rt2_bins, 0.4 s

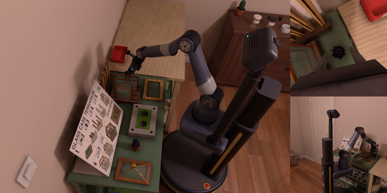R 636 14 73, 41 11 -91, 26 -96 1, 72. Base. Camera 8 924 1143, 30 -57 -77, -85 -52 5

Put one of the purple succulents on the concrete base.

0 133 130 107 128 128 128 88 128 128 128
